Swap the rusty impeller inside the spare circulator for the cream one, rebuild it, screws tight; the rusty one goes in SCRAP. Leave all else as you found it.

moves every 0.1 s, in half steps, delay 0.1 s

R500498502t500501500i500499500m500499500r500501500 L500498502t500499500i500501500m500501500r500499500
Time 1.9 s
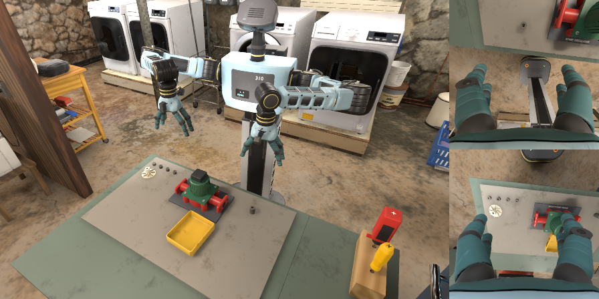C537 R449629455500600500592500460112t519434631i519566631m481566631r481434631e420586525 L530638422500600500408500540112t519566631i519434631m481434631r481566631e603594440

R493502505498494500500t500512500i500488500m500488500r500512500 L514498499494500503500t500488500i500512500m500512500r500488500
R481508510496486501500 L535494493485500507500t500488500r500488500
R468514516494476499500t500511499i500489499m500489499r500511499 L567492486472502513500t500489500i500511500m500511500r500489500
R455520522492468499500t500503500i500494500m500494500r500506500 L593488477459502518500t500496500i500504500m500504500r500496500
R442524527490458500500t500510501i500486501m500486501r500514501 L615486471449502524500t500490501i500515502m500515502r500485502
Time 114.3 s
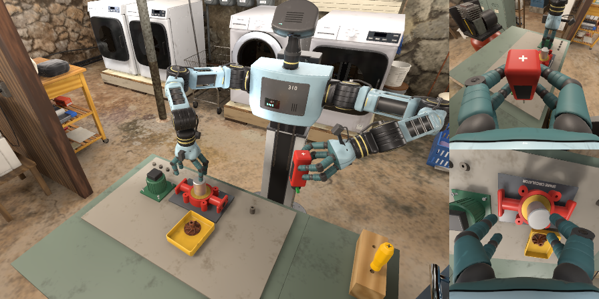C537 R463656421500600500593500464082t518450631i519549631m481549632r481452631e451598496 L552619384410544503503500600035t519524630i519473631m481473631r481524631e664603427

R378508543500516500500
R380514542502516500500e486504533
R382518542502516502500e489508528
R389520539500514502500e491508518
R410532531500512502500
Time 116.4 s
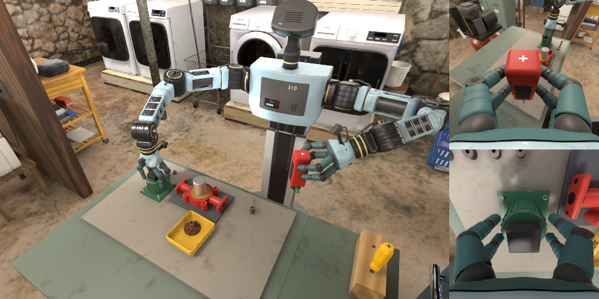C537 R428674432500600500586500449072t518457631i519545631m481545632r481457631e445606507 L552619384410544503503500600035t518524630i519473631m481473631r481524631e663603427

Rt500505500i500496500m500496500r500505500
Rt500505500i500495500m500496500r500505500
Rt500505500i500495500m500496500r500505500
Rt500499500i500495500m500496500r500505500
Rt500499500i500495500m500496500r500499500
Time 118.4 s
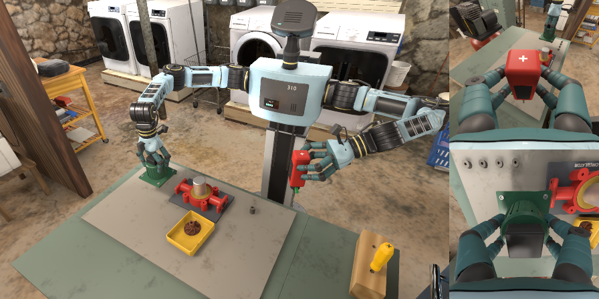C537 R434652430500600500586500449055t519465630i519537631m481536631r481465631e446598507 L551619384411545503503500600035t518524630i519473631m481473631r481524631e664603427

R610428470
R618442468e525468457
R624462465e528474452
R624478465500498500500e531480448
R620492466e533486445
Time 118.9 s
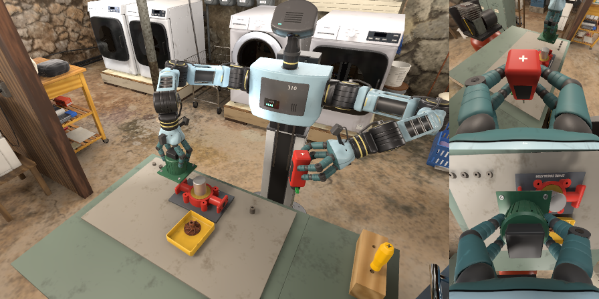C537 R458642422499600500586500450055t519465630i519537631m481536631r481465631e450592499 L552619384411545503503500600035t518524630i519473631m481473631r481524631e664603427

R608500470
R578514480
R547526489
R520524498
hold
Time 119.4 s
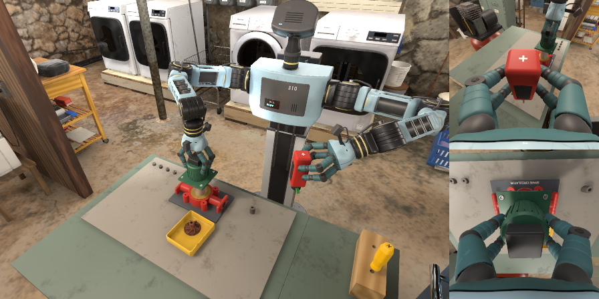C537 R473646417499600500587501450055t519465630i519537631m481536631r481465631e454593492 L552619384410544503503500600035t518524630i519473631m481473631r481524631e664603427

hold
hold
hold
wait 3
R499498504
R499502504
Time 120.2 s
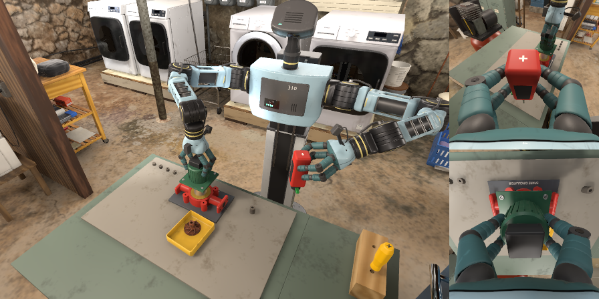C537 R473647417500600500587500450055t519465630i519537631m481536631r481465631e454593492 L552619384410544503503500600035t518524630i519473631m481473631r481524631e664603427

R501508506
R501514504
R501526504
R501538504
R501546506
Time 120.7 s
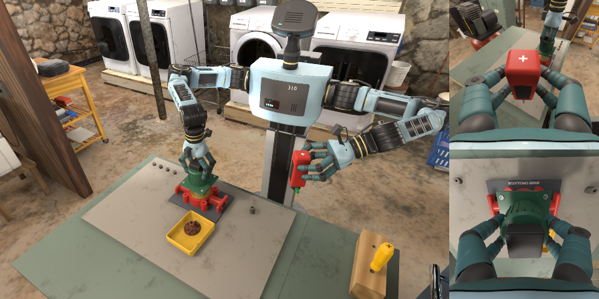C537 R473653417500600500587500450055t519465630i519537631m481536631r481465631e454595492 L552619384410544503503500600035t518524630i519473631m481473631r481524631e664603427

R501546506
R501534506
R503518504
hold
hold
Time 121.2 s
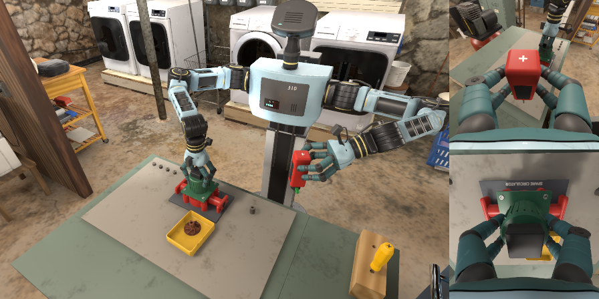C537 R473661418500600500587500450055t519465630i519537631m481536631r481465631e453598492 L552619384410545503503500600035t518524630i519473631m481473631r481524631e664603427

R501494504
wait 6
R503492504
R503494504i501450478m501451479r501548478
R503496504i501450478m501451479r501548478
R501500504i501450478m501451479r501548478
R501502506i501451478m501451479r501548478
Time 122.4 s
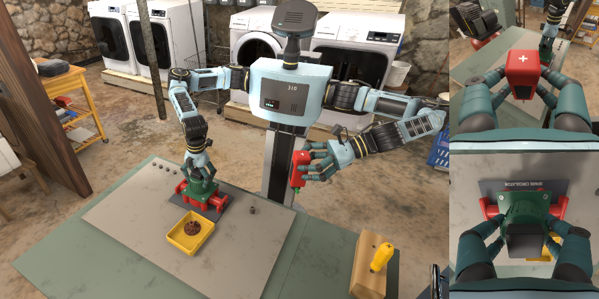C537 R473662417500600500587500450055t519465630i519537631m481536631r481465631e453599492 L552619384410544503503500600035t518524630i519473631m481473631r481524631e664603427

R501504506500498500500i501450478m501451479r501548478
R501506506i501450478m501451479r501548478
R501506506t499531491i501450478m501451479r501548478
Ri501450478m501451479r501548478
Ri501451478m501451479r501548478
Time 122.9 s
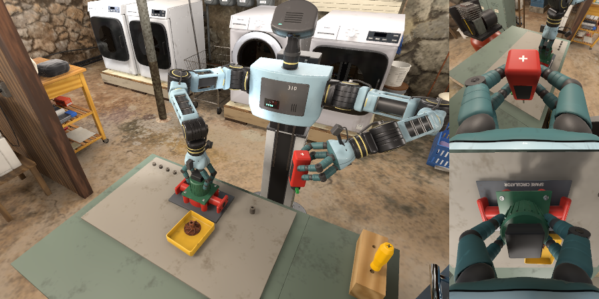C537 R473664418500600500587500451055t519465630i519537631m481536631r481465631e453600492 L552619384410544503503500600035t518524630i519473631m481473631r481524631e664603427

Ri501451478m501451479r501548478
Ri501451478m501451479r501548478
Ri501451478m501451479r501548478
Ri501451478m501451479r501548478
Ri501451478m501451479r501548478
Ri501451478m501451479r501548478
Ri501451478m501451479r501548478
Ri501451478m501451479r501548478
Ri501451478m501451479r501548477
R501500504t500523495i501463488m501463489r501536488
R501498504t500507500i500488499m500489499r500511499
Rt500499500i500501500m500501500r500499500
Rt500497500i500503500m500503500r500497500
R500496502t500495500i500505500m500505500r500495500
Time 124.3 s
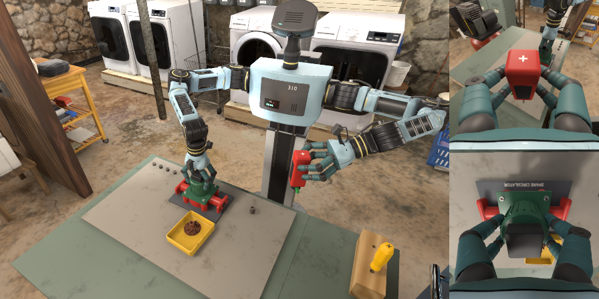C537 R473664418500600500587500451059t519463631i519538631m481538631r481463631e453600492 L552619384410544503503500600035t518524630i519473631m481473631r481524631e664603427

R500492502t500488500i500512500m500512500r500488500
R501486504i500509500m500510500 L499498504
R501468504t500494500m500506500r500493500 L491498508
R501448504i500501500m500501500r500498500 L484496513
R500426502 L477496518
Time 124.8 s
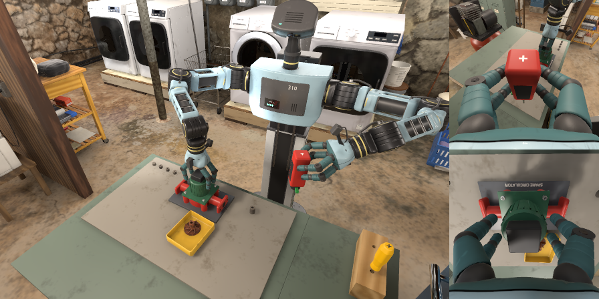C537 R474661418500600500587500451081t519451631i519548631m481549631r481452631e453599492 L551619384410544503503500600035t518524630i519473631m481473631r481524631e663603427

R502416502498498498500 L473496521500502500500
R508426501493486497500 L468496524
R518442497487470494500 L460496528
R527464493478448490500 L454496529
R537476489469432485500 L449498534498502500500
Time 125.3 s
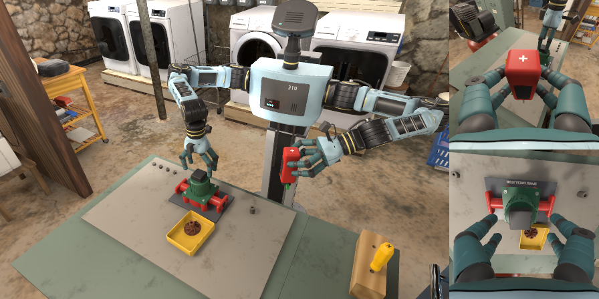C537 R476646417503600493593495464081t519451631i519548631m481548631r481452631e452594494 L544619389411545504504500600035t518524630i519473631m481473631r481524631e660602424

R542486486464422482500e481516528 L448496536e470480479
R544488486462420481500 L446496536
R544490484460418481500 L447496534500502500500
R546490483460418481500 L449498534
R545490481460418483500 L453498533
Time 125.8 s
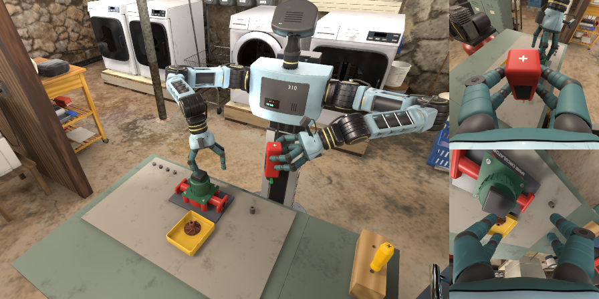C537 R485644413523595477597481518081t519451631i519548631m481548631r481452631e449597499 L533618395411545505505500600035t518524630i519473631m481473631r481524631e655599421

R545490481460418483500 L459498530500502500500
R543490482460418481500 L464498527
R545490481460418481500 L469496522
R545490481460418481500 L475496519
R547490479460418483500 L481496516
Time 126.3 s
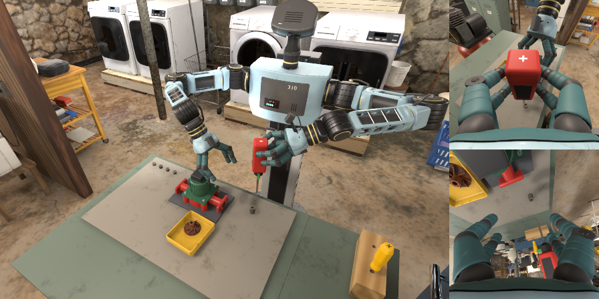C537 R495641408553581475561485578080t519451631i519548631m481548631r481452631e449606496 L524619400411545506506500600035t518524630i519473631m481473631r481524631e648595417

R545490480462420483500
R541492482465428484500
R530494488475450488500
hold
hold
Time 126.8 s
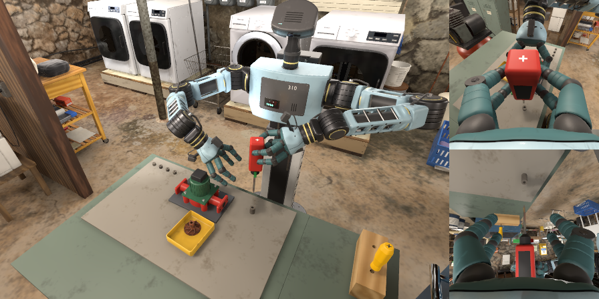C537 R503640405569571487520499598081t519451631i519548631m481548631r481452631e455612488 L523619401411545506506500600035t518524630i519473631m481473631r481524631e647595417

hold
hold
R505498503
R522498500
R544498496
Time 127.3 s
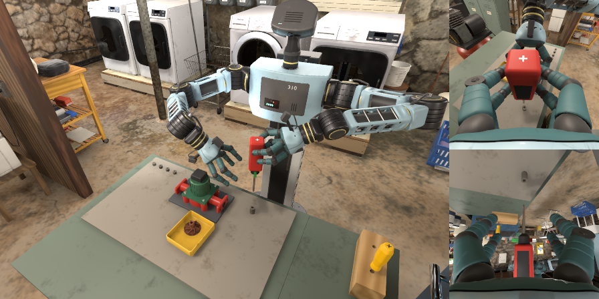C537 R504640405569571486519500598081t519451631i519548631m481548631r481452631e455612488 L523619401411545506506500600035t518524630i519473631m481473631r481524631e647595417

R566498492
R578498494
R567498502
R550498515
R527498526
